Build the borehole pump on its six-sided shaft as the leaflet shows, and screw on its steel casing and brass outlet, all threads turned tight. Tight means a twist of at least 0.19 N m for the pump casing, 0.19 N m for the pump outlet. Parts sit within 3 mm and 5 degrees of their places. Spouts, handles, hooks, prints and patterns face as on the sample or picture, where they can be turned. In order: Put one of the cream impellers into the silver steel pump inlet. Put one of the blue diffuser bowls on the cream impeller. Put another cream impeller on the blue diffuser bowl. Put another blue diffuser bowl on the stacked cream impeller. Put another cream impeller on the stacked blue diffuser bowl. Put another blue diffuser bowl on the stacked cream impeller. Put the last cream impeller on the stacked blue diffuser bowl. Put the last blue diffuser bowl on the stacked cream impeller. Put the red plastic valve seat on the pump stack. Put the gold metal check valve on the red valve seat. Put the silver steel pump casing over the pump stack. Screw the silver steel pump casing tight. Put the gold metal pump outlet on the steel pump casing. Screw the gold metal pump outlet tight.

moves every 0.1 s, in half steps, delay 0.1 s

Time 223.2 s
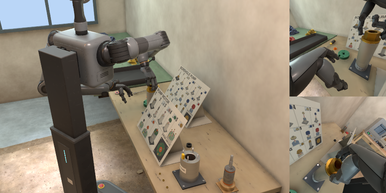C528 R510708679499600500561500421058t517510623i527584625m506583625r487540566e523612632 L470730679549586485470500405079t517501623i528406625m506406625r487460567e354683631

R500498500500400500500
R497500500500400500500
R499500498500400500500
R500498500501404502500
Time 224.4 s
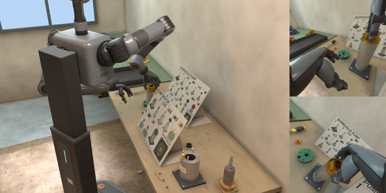C528 R510708679500600500590500544058t517510623i527584625m506583625r487540566e527595623 L470730679549586485470500405079t517501623i528406625m506406625r487460567e354683631

R503500500t500509500i499491500m500491500
R503500500500502500500t500512500i499488500m500488500
R500500500500504500500t500505500i500498500m500498499
R499500498500514500500t501509499i500497500m500497499r500500498
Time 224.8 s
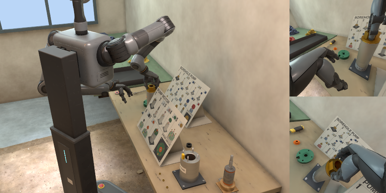C528 R510708679500600500590500543041t517518624i526576625m506576625r487540566e527595623 L470731679549586485470500405079t517501623i528406625m506406625r487460567e355683631

R499500498500528500500t501515497i500494499m500494498r500500497
R500500500500558500500t501515497i499492499m500492498
R500500500500586500500t501518496i499489498m500488497r500500497
R500500500499600498500r500500497
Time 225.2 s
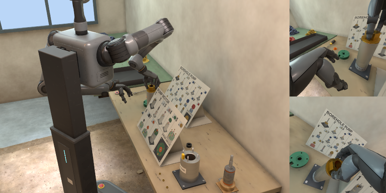C528 R510708679500600500600500501039t517521623i526576625m506576624r487541563e525601628 L470730679549586485470500405079t517501623i528406625m506406625r487460567e355683631

R500500500499600498500t502518496i499489498r500500497
R500500500500600500500r500500497
R499500498500600500500
R500500500499600498500r500501497
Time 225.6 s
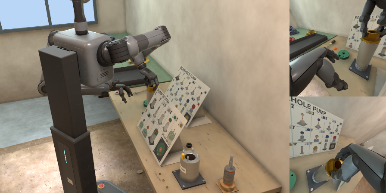C528 R510708679500600500572500431039t517520623i526575625m506576624r487541559e523612632 L470730679549586485470500405079t517501623i528406625m506406625r487460567e355683631

R500500500499598498500e496540501
R500500500502598499500
R500500500502598499500r500501499
R500500500500600500500
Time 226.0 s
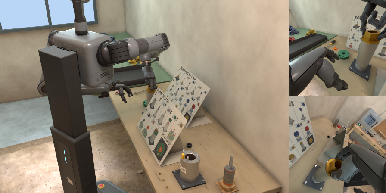C528 R510708679500600500514500401039t517520623i526575625m506576624r487542557e522619631 L470731679549586485470500405079t517501623i528406625m506406625r487460567e355683631

R499500498500600500500
R499500498500600500500
R499502498500598500500
R499502498499600498500
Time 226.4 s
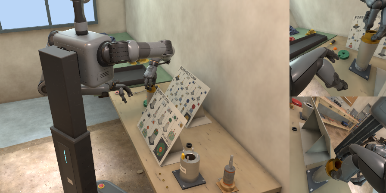C528 R510708679500600500441500419039t517520623i526575625m506575624r486542557e527626625 L470731679549586485470500405079t517501623i528406625m506406625r487460567e354683631

R499502498499600498500e541506430
R499502498500600500500
R499502498500600500500
R499502498502600499500
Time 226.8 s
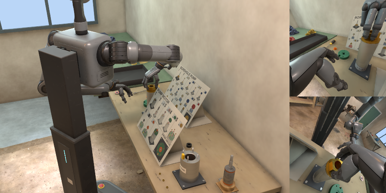C528 R511708679500600500401500483039t517520623i526575625m506575624r486542557e536628610 L470731679549586485470500405079t517501623i528406625m506406625r487460567e354683631

R499502498502598499500
R499502498500598500500e522478423
R499500498501594502500
R499500498501558502500
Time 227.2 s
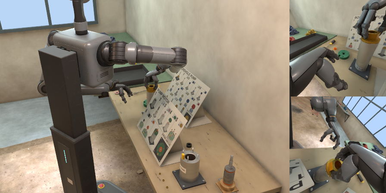C528 R511708679500600499417501556039t516520623i526575625m506575624r486542557e543625592 L470730678549586485470500405079t517501623i528406625m506406625r487460567e355683631

hold
R500500500
hold
R500500500502500499500
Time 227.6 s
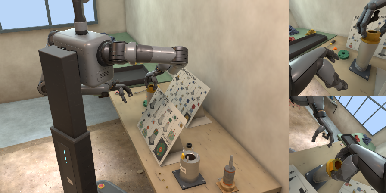C528 R511708679499600500427500569039t516520623i526575625m506575624r486542557e544622587 L470730679549586485470500405079t517501623i528406625m506406625r487460567e355683631

hold
Rt501510498i500495499m500495499
R500500500500498500500t500499500i500499500m500499500
R500500500500496500500i500501500m500501500
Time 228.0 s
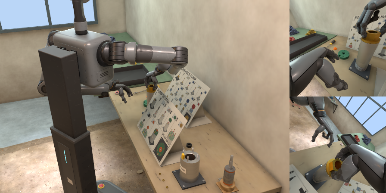C528 R510708679500600500427500568040t516519623i526575625m506575625r486542557e544622587 L470730679549586485470500405079t517501623i528406625m506406625r487460567e355683631

R500500500500492500500t500499500i500502500m500502500
R500500500500480500500t500499500i500502500m500502500
R500502500500464500500t500498500i500503500m500503500
R500502500500440500500t500492500i501507500m500506500r500499504
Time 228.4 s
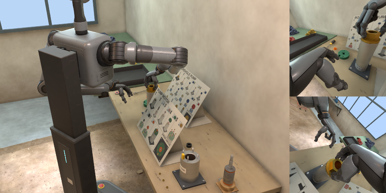C528 R511708679500600500417500556045t516517623i526578625m506578625r486542557e543624590 L470730678549586485470500405079t517501623i528406625m506406625r487460567e355683631

R498502501498412501500t500493500i501508500r500499505
R498500501497396500500i500504500r500499505
R500498503500392500500r500499505
R500498503500392500500i500499500r500499505
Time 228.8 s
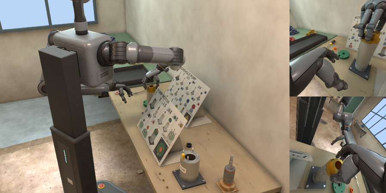C528 R511708679499600501401499485057t516510623i527585625m506583625r487541563e538629606 L470730679549586485470500405079t517501623i528406625m506406625r487460567e355683631

R498498501499390498500i500499500
R500498500499390498500
R500500500499392498500r500500501
R500500500500390497500
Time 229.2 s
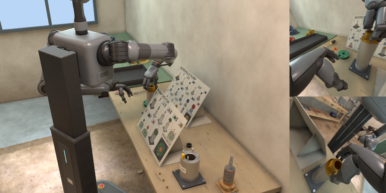C528 R510708679499600500436500423057t516510623i527584625m506583625r487540566e530628620 L470730679549586485470500405079t517501623i528406625m506406625r487460567e355683631

R501498502500390497500e467464548
R500498503499392498500
R500498500500392500500
R499500498500390500500
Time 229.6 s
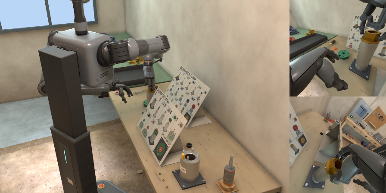C528 R510708679500600500513500401057t516510623i527584625m506583625r487540567e523621631 L470731679549586485470500405079t517501623i528406625m506406625r487460567e355683631

R499500498500392500500
R499498498500392500500
R502498499500392500500
R500500500500392500500
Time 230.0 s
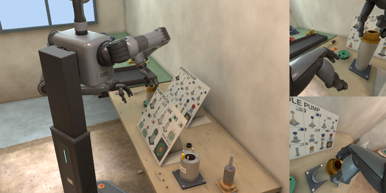C528 R510708679500600500588500453057t516510623i527584625m506583625r487540567e523608631 L470730679549586485470500405079t517501623i528406625m506406625r487460567e354683631

R499500498500392500500
R499498498500406500500e512450477
R499498498501432502500
R499500498500456503500
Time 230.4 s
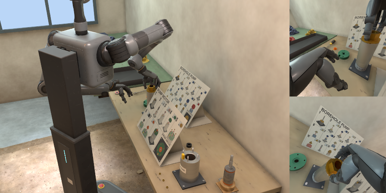C528 R510708679500600500598500520057t516510623i527584625m506583625r487540567e526598626 L470730678549586485470500405079t517501623i528406625m506406625r487460567e354683631

R500500500500476500500
R501500502500490500500
hold
R500500500500500500500
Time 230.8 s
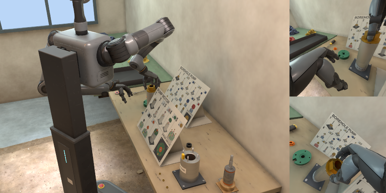C528 R510708679500600500595500532057t516510623i527584625m506583625r487540567e527597625 L470730679549586485470500405079t517501623i528406625m506406625r487460567e354683631

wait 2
Rt501506500i499494500m500494500
R499498498500502500500t501512500i499489500m500489500
Rt500508500i499492500m500492500
R500500500500504500500t500504500i500499500m500499500r500500499
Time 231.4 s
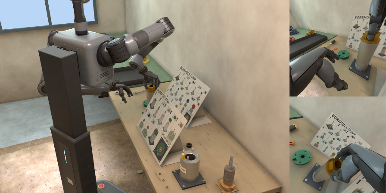C528 R510708679500600500595500531042t517518623i526577625m506576625r487540567e527597625 L470731679549586485470500405079t517501623i528406625m506406625r487460567e354683631

R497500500500512500500t501508499i500497499m500497498r500500497
R497500500500528500500t501515497i500494499m500493498
R500500500500562500500t501515497i499493499m500492498r500500497
R500500500499592498500t501517496i499489498m500488497r500500497
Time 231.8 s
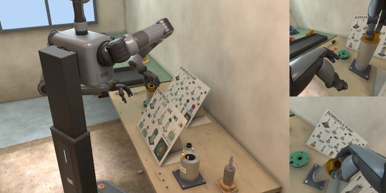C528 R510708679500600500599500515040t517521623i526576625m506577624r487540564e526598626 L470730678549586485470500405079t517501623i528406625m506406625r487460567e354683631

R500500500499606498500r500500497
R500500500500606500500m500488497r500500497
R499500498500606500500r500500497
R499500498499606498500t502518496
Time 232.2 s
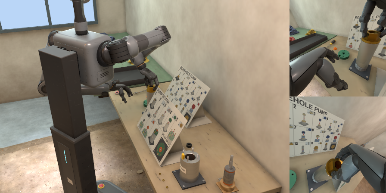C528 R510708679500600500580500439039t516521623i526576624m506576624r487540560e523609631 L470731679549586485470500405079t517501623i528406625m506406625r487460567e355683631

R500500500499606498500r500501498
R500500500502606499500
R499500498502606499500
R499500498500606500500r500501499
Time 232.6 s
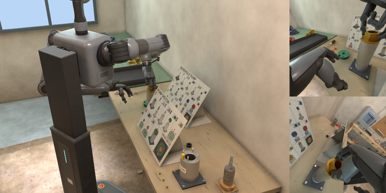C528 R510708679500600500510500400039t517520623i526575624m506576624r487541558e523620631 L470730679549586485470500405079t517501623i528406625m506406625r487460567e355683631

R499500498500606500500e525526467
R497502497500606500500
R497502497500606500500
R497502497500606500500
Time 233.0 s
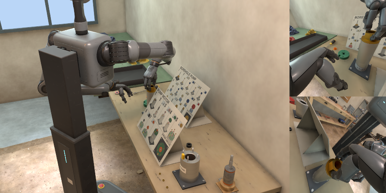C528 R510708679500600500427500432039t517520623i526575624m506575624r487542557e530627620 L470731679549586485470500405079t517501623i528406625m506406625r487460567e355683631

R496502498500608500500
R497502500500608500500
R499502498500606500500
R499502498500606500500e533482411
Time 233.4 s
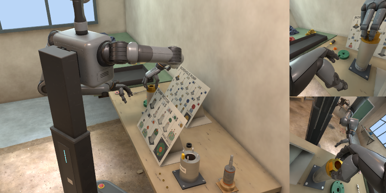C528 R510708679500600500400500497039t517519623i526574624m506575624r487542557e538629606 L470731678549586485470500405079t517501623i528406625m506406625r487460567e355683631

R499502498502606499500
R499500498502598499500
R499500498501562502500
hold
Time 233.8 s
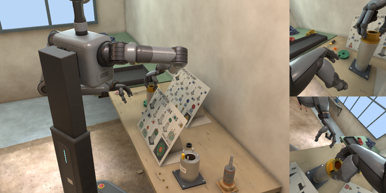C528 R511708679500600499425500566039t516520623i526575624m506575624r487542557e543623589 L470730678549586485470500405079t517501623i528406625m506406625r487460567e354684631

hold
hold
hold
Rt504519496m500490498r500501499
R499502498
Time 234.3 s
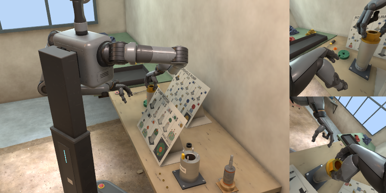C528 R510708679499600500427500569039t516520623i526574624m506575624r487542557e544623587 L470730679549586485470500405079t517501623i528406625m506406625r487460567e354684631

hold
hold
Rt501510499i500496500m500495499
R499502498500498500500t499500500i500499500m500499500
R499502498500494500500t500499500i500501500m500501500
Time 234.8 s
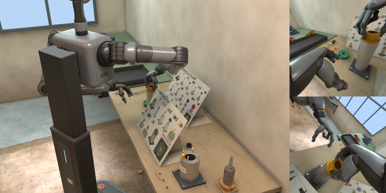C528 R511708679500600500427500568040t517519623i526575624m506575625r486543556e544623587 L470731679549586485470500405079t517501623i528406625m506406625r487460567e354684631

R499502498500488500500t500499500i500502500m500502500
R499502498500472500500t500499500i500502500m500502500
R500500500500454500500t500498500i500502500m500503500
R500500503500426500500t500493500i501507500m500507500r500498504
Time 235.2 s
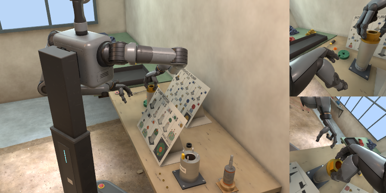C528 R510708678500600500417500555044t517517623i526578625m506577625r486543556e543624589 L470730678549586485470500405079t517501623i528406625m506406625r487460567e354684631

R500500503500404500500i501506500m500506500r500497506
R500500503500394500500i500504500r500498508
R500498503499392498500
R498498501499392498500r500500504
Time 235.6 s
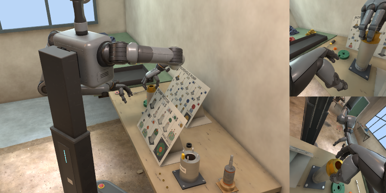C528 R510708679499600501401500486057t516511623i527583625m506584625r487540563e539629603 L470730679549586485470500405079t517501623i528406625m506406625r487460567e354684631

R498498501499392498500
R500500500499392498500
R501500502499398498500r500500501
R501498502499418498500
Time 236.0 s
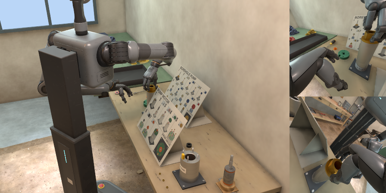C528 R510708679499600500442500418057t516510623i527584625m506584625r487540566e529628622 L470730679549586485470500405079t517501623i528406625m506406625r487460567e354684631

R501498502499440498500
R500500500500464500500
R502500499502482499500
R502500499
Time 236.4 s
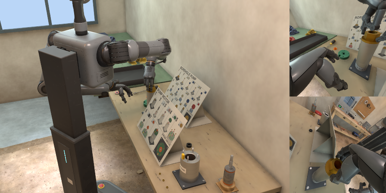C528 R510708679500600500479500402057t516510623i527584625m506584625r487540567e525625628 L470730679549586485470500405079t517501623i528406625m506406625r487460567e354684631

hold
R498500501500500500500
R498500501
Rt500503500i500497500m500497500
Rt500509500i499491500m500491500
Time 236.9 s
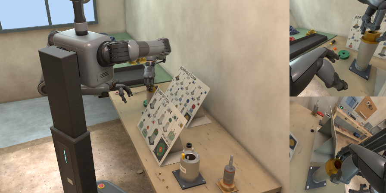C528 R510708679500600500480500402057t516510623i527584625m506584625r487540567e525625628 L470730679549586485470500405079t517501623i528406625m506406625r487460567e354684631

Rt500512500i499488500m500488500
Rt500511500i499489500m500489500
Rt501505500i500498500m500498499r500500499
R501500502500502500500t502518496i500493498m500493496r500500497
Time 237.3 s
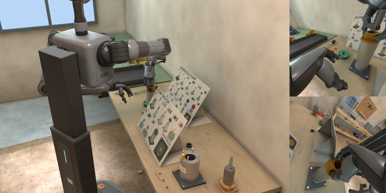C528 R510708679500600500480500402040t516518624i526575625m506575626r487540567e525625628 L470730678549586485470500405079t517501623i528406625m506406625r487460567e354684631

R501500502500504500500t503530492i499487497m500487495
R500500500500512500500t503531491i499485497m500486495r500500497
R500498500500524500500t504532490i499481496m500482495r500500497
R499498498500536500500r500500497
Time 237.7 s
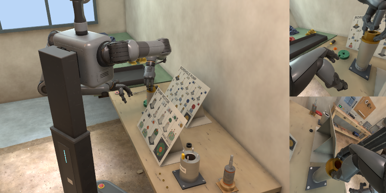C528 R510708679500600500475500403038t516520623i526575625m506575624r487540563e525625628 L470731679549586485470500405079t517501623i528406625m506406625r487460567e354684631

R499498498500544500500r500500497
R500500500500548500500t505533489r500500497
R498500501500550500500
R497500500500548500500t507533489i499483496m500482494r500501498e516502479
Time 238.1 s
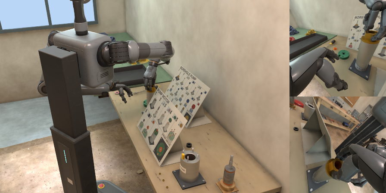C528 R510708679500600500447500415038t514520623i526574625m506575625r487540560e528627624 L470730679549586485470500405079t517501623i528406625m506406625r487460567e354684631

R497500500500546500500
R498500501500536500500
R498498501500524500500t510534489i499485496r500501499
R500500500500518500500
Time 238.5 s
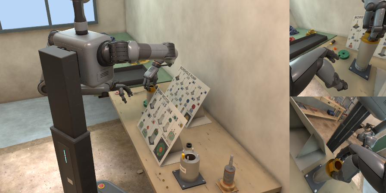C528 R510708679500600500423500436038t512520623i526573625m506575625r487541558e531628619 L470731678549586485470500405079t517501623i528406625m506406625r487460567e355683631

R500500497500516500500
R501498494500516500500t509532490i499484496m500487496r500501499
R501498494500520500500
R501500494500530500500t511531491m500489496
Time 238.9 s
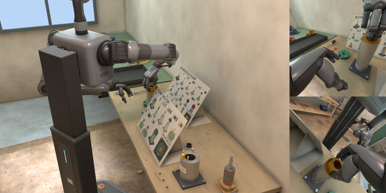C528 R510708679500600500415500448035t512521623i526573624m506571624r486543556e533628616 L470731679549586485470500405079t517501623i528406625m506406625r487460567e354683631

R501500494500540500500t512529492i499485497m500490497
R502498493500536500500t513528492m500492497
R500498497500494500500t515527493i499486497m500494498
Rt517527493
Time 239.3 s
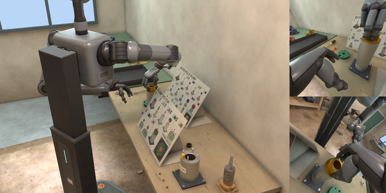C528 R510708680499600500406499466034t509521622i526574625m506569623r486543556e534629614 L470731679549586485470500405079t517501623i528406625m506406625r487460567e355683631

hold
Rt514527493
hold
R500498497500500500500
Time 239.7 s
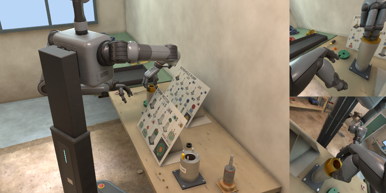C528 R510708680499600500409499459034t513521623i526574625m506568623r486543556e534629614 L470731679549586485470500405079t517501623i528406625m506406625r487460567e355683631

hold
hold
hold
R499498498500500500500t514526493i498484496m499495499
hold
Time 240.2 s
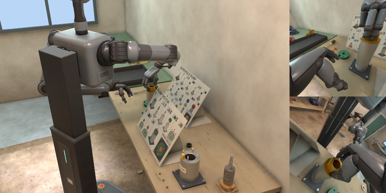C528 R510708680499600500409499458034t514521623i526575625m506568623r486543556e533629615 L470731679549586485470500405079t517501623i528406625m506406625r487460567e355683631

hold
hold
Ri498483496m499497499
R501500494500504500500t507514498i499491499m500499500
R501500492500506500500t499500500i500499500m500501500
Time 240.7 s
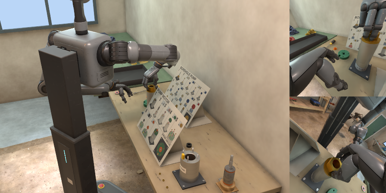C528 R509708681499600500410499457034t515521623i526575625m506568623r486543556e533629615 L470731679549586485470500405079t517501623i528406625m506406625r487460567e355683631

R502500490499508498500t500499500i500501500
R504500492499504498500t501499500i500502500m500502500
Rt502499500i500503500m500502500
Rt502499500i500503500m500503500
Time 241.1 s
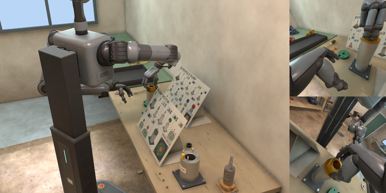C528 R510708680499600500408499460040t513517624i526577625m506570624r486543556e534629614 L470731679549586485470500405079t517501623i528406625m506406625r487460567e355683631

Rt503493500i501508500m500511500r500499504
Rt503488500i501511500m500518501r500497506
Ri501508500m500513501r500498507
Rt501496500i500502500m500505500r500499506
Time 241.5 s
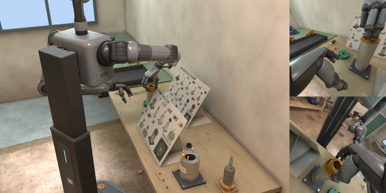C528 R510708679500600500408499460061t517508624i527587625m506584625r487541561e534629614 L470730679549586485470500405079t517501623i528406625m506406625r487460567e355683631

Rt500501500i500498500r500500504
hold
Rr500500501
Rr500500501
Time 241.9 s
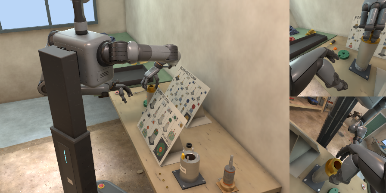C528 R510708679500600500408500460062t517507624i527586625m506586624r487540567e534629614 L470730679549586485470500405079t517501623i528406625m506406625r487460567e355683631

hold
hold
R498500501
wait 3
R500486500
R500470500
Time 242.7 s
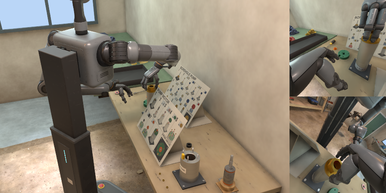C528 R510708680500600500408500460062t517507624i527586625m506586624r487540567e534629614 L470730679549586485470500405079t517501623i528406625m506406625r487460567e355683631

R499452498
R492436494
R485422489
R479418481
